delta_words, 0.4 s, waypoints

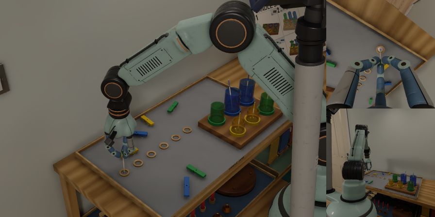R -128 849 959, 0 100 0, -71 0 70, 8, tips 0 -11 147, 10 6 147, -11 7 147. Base. Camera 948, 0 58 81, 100 1 0

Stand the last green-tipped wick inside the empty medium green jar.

R right 0 close 8t500507500i494496500m507496500 B500500500
